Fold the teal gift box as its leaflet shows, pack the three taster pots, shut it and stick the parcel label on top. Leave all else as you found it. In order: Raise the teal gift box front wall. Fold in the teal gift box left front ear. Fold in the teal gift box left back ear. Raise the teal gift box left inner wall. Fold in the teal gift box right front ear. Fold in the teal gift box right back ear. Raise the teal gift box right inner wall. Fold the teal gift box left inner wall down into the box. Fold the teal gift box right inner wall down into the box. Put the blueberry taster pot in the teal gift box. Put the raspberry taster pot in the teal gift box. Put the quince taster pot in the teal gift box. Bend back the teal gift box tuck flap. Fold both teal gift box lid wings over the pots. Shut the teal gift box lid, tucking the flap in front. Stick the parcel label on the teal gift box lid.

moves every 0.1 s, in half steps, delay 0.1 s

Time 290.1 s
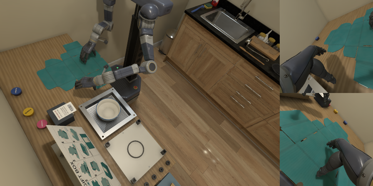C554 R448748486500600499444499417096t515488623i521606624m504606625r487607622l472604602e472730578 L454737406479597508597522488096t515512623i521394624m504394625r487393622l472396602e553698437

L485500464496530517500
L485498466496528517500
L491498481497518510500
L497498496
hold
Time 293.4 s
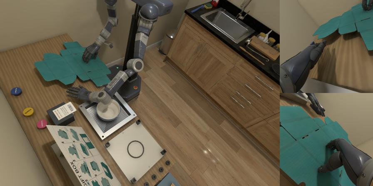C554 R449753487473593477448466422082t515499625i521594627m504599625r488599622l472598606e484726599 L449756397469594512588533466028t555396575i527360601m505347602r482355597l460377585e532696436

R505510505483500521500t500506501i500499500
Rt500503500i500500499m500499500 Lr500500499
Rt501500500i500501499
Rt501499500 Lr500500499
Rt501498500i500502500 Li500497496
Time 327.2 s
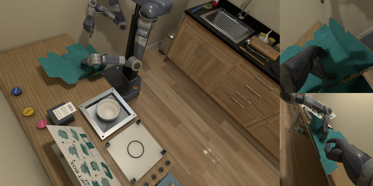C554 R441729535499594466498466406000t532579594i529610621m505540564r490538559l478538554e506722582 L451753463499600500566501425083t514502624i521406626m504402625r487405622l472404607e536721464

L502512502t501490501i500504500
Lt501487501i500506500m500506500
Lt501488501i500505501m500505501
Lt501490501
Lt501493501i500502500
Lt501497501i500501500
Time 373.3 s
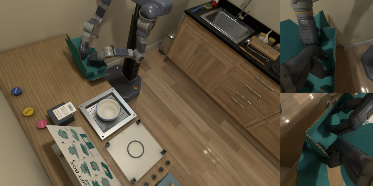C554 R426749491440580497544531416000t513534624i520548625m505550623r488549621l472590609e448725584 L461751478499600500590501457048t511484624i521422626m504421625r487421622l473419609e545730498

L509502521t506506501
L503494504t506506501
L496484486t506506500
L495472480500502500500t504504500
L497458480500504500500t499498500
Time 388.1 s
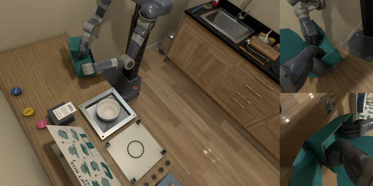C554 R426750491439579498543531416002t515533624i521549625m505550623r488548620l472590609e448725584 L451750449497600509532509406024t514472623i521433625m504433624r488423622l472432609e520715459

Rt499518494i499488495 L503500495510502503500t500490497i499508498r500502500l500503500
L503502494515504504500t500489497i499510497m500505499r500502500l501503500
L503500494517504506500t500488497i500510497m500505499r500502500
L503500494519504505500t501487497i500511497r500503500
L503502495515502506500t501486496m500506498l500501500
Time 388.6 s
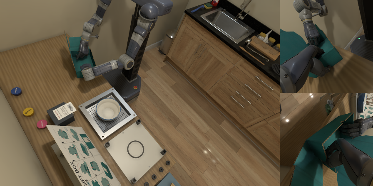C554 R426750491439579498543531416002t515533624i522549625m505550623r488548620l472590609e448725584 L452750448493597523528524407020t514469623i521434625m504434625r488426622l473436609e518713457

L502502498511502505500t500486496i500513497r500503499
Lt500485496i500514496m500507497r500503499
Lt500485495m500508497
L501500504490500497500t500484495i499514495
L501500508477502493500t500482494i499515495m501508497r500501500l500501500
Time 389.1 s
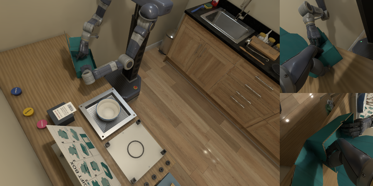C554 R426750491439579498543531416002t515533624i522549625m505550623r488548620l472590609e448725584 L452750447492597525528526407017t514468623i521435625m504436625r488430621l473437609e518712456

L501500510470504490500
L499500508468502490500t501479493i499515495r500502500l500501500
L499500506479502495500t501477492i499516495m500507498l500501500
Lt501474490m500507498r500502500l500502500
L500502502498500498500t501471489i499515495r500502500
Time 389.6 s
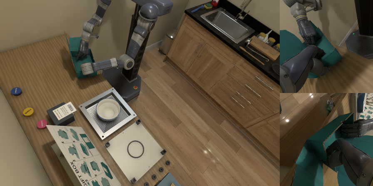C554 R426750491439579498543531416002t515533624i522549625m505550623r488548620l472590609e448725584 L452750448498600505527505404017t515470624i521438624m504439624r488432621l472439609e519714458

Rt501518493
Lt502469488i500516495m500507498r500502500
Lt502469487i500517494r500502500
hold
Lr500502500
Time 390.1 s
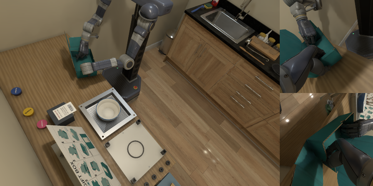C554 R426750491439579498543531416002t516533624i522549625m505550623r488548620l472590609e448725584 L452750448499600505527505404013t514468624i521439624m504440624r488435621l473440609e519714458

hold
hold
Lt502470487i499517494m501508497r500502500l500502500
hold
hold
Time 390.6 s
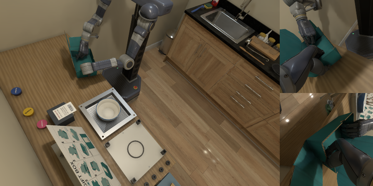C554 R426750491439579498543531416002t516532624i522549625m505550623r488548620l472590609e448725584 L452751448499600505527505404004t513463623i520444623m505444623r488438621l472441609e519714458

Li500515494m500506498r500502500l500502500
hold
hold
L497500506496500501500t503473488m500506498r500502500l500501500
L495500509
L497500506502500502500
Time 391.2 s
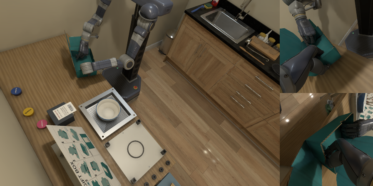C554 R426750491439579498543531416002t516532624i522549625m505550623r488548620l472590609e448725584 L451751448499600503528503404004t514463623i520444624m505445623r488441621l472444609e519714458

L498502502513500504500r500502500
L501500496523500507500
L503500494529500508500
L503502492531500508500m500507497r500502499
L503502492532500510500i499516493m500508496l501501500
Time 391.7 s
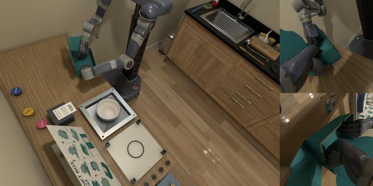C554 R426750491439579498543531416002t516532624i522549625m505550623r488548620l472590609e448725584 L451751448493597524527525407004t514462623i520443624m504444624r488443620l472443609e517712456

L505502491532500510500
L505500491523500507500t503475489i500517493r500501500l501503499
L502500498500500500500
L501500504481498495500
L499500508473498494500
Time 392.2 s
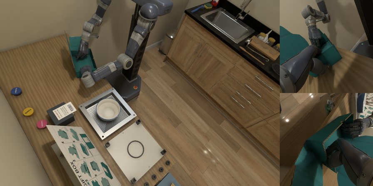C554 R426750491439579498543531416002t516532624i522548625m505550623r488548620l472590609e448725584 L452751447492595529526530408004t514463623i520443624m504444624r488444620l472443609e516711455

L499498510471500492500r500502500
L499498510468500490500
L499500508473498492500
L499500506485500496500i500515493r500502499
hold
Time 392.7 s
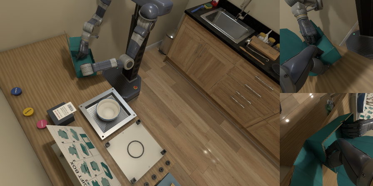C554 R426750491439579498543531416002t516532624i522548625m505550623r488548620l472590609e448725584 L452750447499600505528505404004t514464623i521445624m504445623r488445620l473445609e519714458

Lt502473488i499514494
hold
Rt500512496i498492496 Lt500478491i499511496m500505498
Rt500503499i499498499 Lt499484494i500508497m500503499r500500501l500499500
Rt500499500i500501500m500501500r500501500l500501500 Lt499488496i500506498m500502499r500499501
Rt500498500i501502500m500503500r500503500l500502499 Lt500490497i499504499m500501499
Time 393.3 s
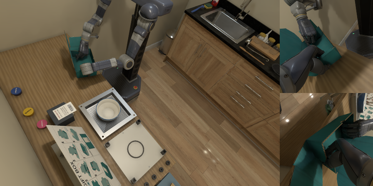C554 R426750491439579498544532416005t516530624i522549625m505551623r488549620l472590609e448725584 L452750447499600505528505404005t514465624i521444624m504445624r488445621l473444609e518714458

Rt500497500i501504500m500504500r500504500l500504499 Lt500492497i499503499l499499500
Rt500496500i501507500m500508501r500504500l500503499 Lt500493498i500503499
Rt500487500i500519501m500513502r499522502l500507497 Lt500494498m501501500
R500498502t500481500i500521501m500524502r500524501l500512494 Lt500496499i500502499m501500500l500499501
Rt499481500i499523501m500519502r499526500l500510495 Li500501500
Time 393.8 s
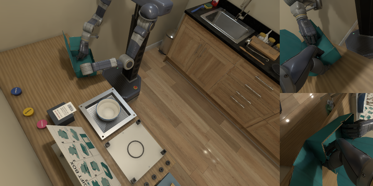C554 R426750491439579498544532416035t516517625i522567626m505568625r488569622l472598606e448725584 L451751447499600505528505404006t514465624i521444624m504444624r488445621l472443609e518714458

Rt499490500i499516500m500516501r500515500 Lt500497499
Rt500499500i499510499r500508500 Li500501500l500501500
Ri499507499 Lt501496499i500502499
Ri500506500 Lm499501500
Rt500501500i500505500l500499501 Ll500501500
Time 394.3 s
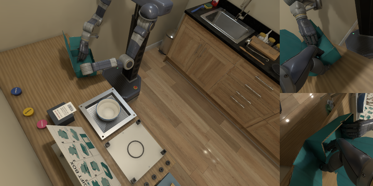C554 R426749491439579498544532416059t515509625i521583625m505583626r488584622l472604603e448725584 L451751447499600505528505404007t514465624i521443624m504444624r488445621l472444609e518714458

Ri500505500l500497502
Rl500496502 Lt500496499
Ri501505500l501496502 L502502502l500501500
R502498502l501496502 L502504502
R502494502l500495502 L502504502
R502486502l500494503 L502506502t500495499l500501500
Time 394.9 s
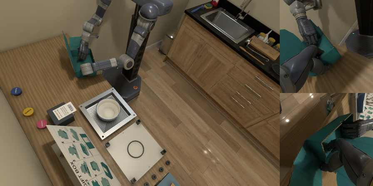C554 R426749491439579498544532416061t515509625i521587625m505583626r488584622l472597606e448725584 L452751447499600505528505404006t514465624i521443624m504444624r488445621l473445609e519714458

R504476501i500499500l500495502 Lt500494499i500503500
R506466503i500497500m499501500l500495502 L500504502m501501500
R508458503i500496500l500495501 L500502502i499503499
R514452502l500497501 L500498502498500500500t500493498i499504498m500502499l500501500
R520446501l500498500 L500496502
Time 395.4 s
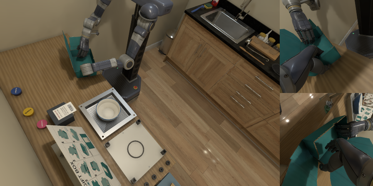C554 R428739491439579498544532416060t515509625i521584625m504584626r488584622l472589609e442723581 L452751447499600504528504404006t514465624i521443625m504444624r488445621l473446609e519714458

R526440500l500498500 Lt501495499i500503499m500502500
R526444498 Lt501496499
R516468500
R506490501 L502498500
Lr500499500
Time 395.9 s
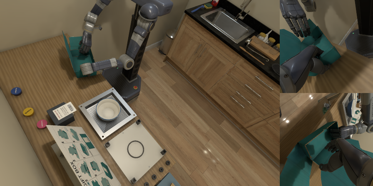C554 R433729491439579498544532416059t515509625i521584625m504584626r488584622l472587609e436720574 L452751447499600504528504404006t514465624i521443625m504444625r488445621l473447609e519714458

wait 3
L502498502
L502496502
hold
hold
R503494492493504491500t500501500i500498500m500498500r500498500l500498500 L503500494500496500500
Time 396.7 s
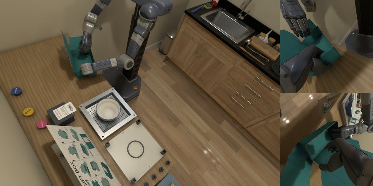C554 R432728491440580498544531415059t515509625i521584625m504584626r488584622l472586609e436720574 L452751447499600504528504404006t514465624i521443625m504444625r487444621l473447609e519714458

R503490481486510484500t500502500m500499500l500497500 L506500485500494500500
R505490479483512480500t500507499i500496500m500498499r500498500 L507500481500494500500
R505488479483512480500t500501500i500499500m500499500 L505500481500494500500
R507488481483510480500t500505500i500496500m500497500 L505500481500492500500
R505490481481510482500t500499500i500501500m500499500 L507500479500490500500t500494498
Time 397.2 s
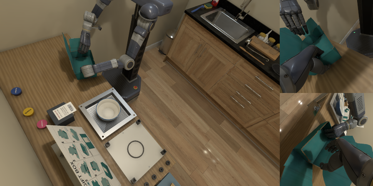C554 R434726485454588491539511408052t515514624i521580625m504582625r488582622l472584609e439721574 L453751442499600504533504406006t514465624i521443625m504444625r487444621l473446610e520714457

R505490479481512482500i500501500 L509500477500490500500t500493498i500503499m500502499
R505488479483512480500 L509498475500490500500
R505488481483512480500 L506498473500490500500t501493498l500502499
R505490481483512480500 L507500475500490500500
R505490481483510482500 L509500475500490500500
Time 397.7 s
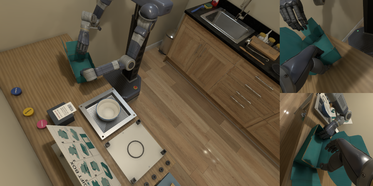C554 R436724479469593481528489404053t515513624i521581625m504581625r488582622l472584609e443723574 L455751435498600504542505409006t514465624i521443625m504444625r487444621l473447609e521713455

R505490481481510482500 L509498475498488500500t501494499
R505492481481512480500 L507498475498488500500t501495499
R505490481483512480500 L507498477500490500500
R505490479483512480500 L507498477500492500500t500493498
R505492479483512482500 L505498479500492500500i500504499
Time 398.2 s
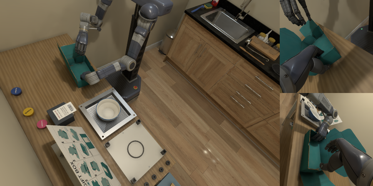C554 R438721472484593468513470406053t515513624i521581625m504581625r488582622l472584609e449726575 L457751428498600504551504414006t514465624i521443625m504444625r487444621l472447609e522711453

R505492481483510482500 L505498481500492500500m500503499
R506490483481510482500 L506498483500492500500
R508490483481512480500 L504498485500492502500
R506492483483512482500 L504500487500492502500
R503494490490506489500 L503500492
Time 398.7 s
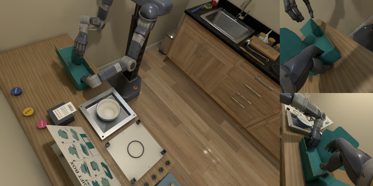C554 R439719466496589454496454411053t515513624i521581625m504581625r488582622l472584609e455728576 L458751423497600504557505418006t514465624i522444625m504445625r487444621l472447609e522710451

R502498498 L502498498
Lt501494498i499503499
Lt501495498m500502499
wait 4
R501498504
hold
hold
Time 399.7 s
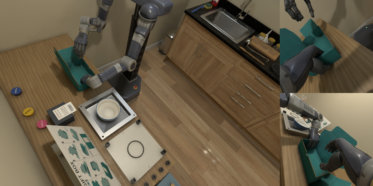C554 R440719466497588453495453412053t515513624i521581625m504581625r488582622l472584609e455728576 L458751422497600504557505418006t514465624i521444625m504445625r487444621l472447609e522710451

hold
R533512475494506501500t500497500i500503500m500503500r500503500l500503500
R566526449488510502500
R580530438486510502500r500502500
R580530438484510502500
R578530439484510502500
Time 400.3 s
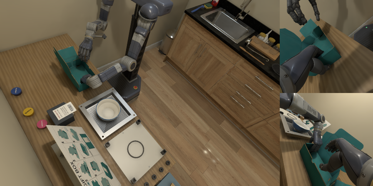C554 R453724454493584447490446416058t515510624i521584625m504584625r488584622l472587609e460729573 L458751422497600504557505418006t514465624i521444625m504445625r487444621l472447609e522710451

R577530441486510502500
R569532446486508502500
R556534454486508502500
R532538467
R510538483496502501500
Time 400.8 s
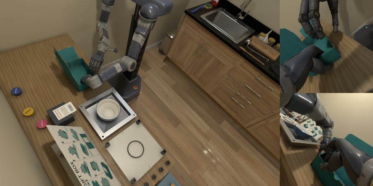C554 R471733439487577438485437424059t515510624i521584625m504584625r488584622l472587609e461728565 L458751422497600504557505418006t514465624i521444625m504445625r487444621l472447609e522710451

R497524494
hold
R500498502
hold
R500500502
R500508502
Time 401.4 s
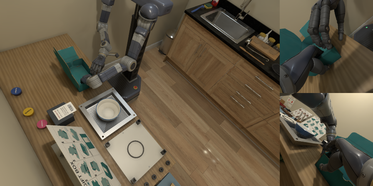C554 R471738437487577437484436425059t515510624i521584625m504584625r488584622l472587609e461728564 L458751422497600504557505418006t514465624i521444625m504445625r487444621l472447609e522710451

R498518502
R499522504
R501520504
R500520502
R500526502
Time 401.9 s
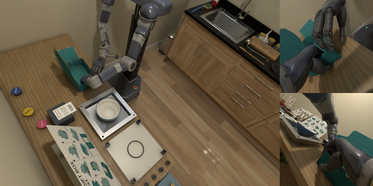C554 R471741437487576436485435426060t515510624i521584625m504587625r488584622l472587609e463728566 L458751422497600504557505418006t514466624i521444625m504445625r487444621l472447609e522710451

R498530500m501496501
R496534501m501493501 Lt500492498i500503499
R496532501506500497500m500491501 Lt500491498
Ri499497500m499488501 Li500503499
Ri499495500m499485501
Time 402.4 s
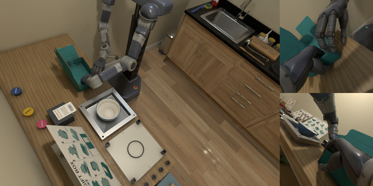C554 R471743437487574434486433427065t515510624i522587625m505593624r488584622l472587609e463728566 L458751422497600504557505418006t513466624i521445625m504445624r487444621l473448609e522710451

Rm500483501
Ri499494500m500482501 Lt501491498
Rm500480500
Ri499493500m500479500
Rm500478499
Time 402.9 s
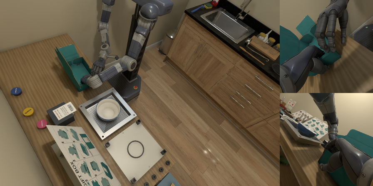C554 R471743437487573434487432428064t515510624i521586625m504591625r488584622l472587609e463728566 L458751422497600504557505418006t513466625i521444625m504445625r487444621l473448609e522710451

Rm500478499
Rm500478498
R496532501m500477498
Ri500495501m501477498
Rm501477498 Lt501493498i500502499
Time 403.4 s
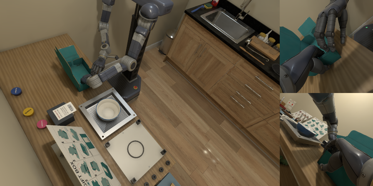C554 R471742437486573433487432428060t515510624i521583625m503587626r488584622l472587609e463728567 L458751423497600504557505418006t513466625i521444625m504445625r487444621l472447609e522710451

Rt500501500i500496500m501482498r500499500l500498500 Lt502494498
R496520499t500503500i500498499m501494499r500495500l500495500 Lt502493498
R494496499t500508500i500497499m501497499 Lt501494498
R488470504512500496500m501498500e478496489 Li500502500
R484442514510500497500t500507500i500496500m500497500r500497500l500498500e475496495 Lt501494498e505498495
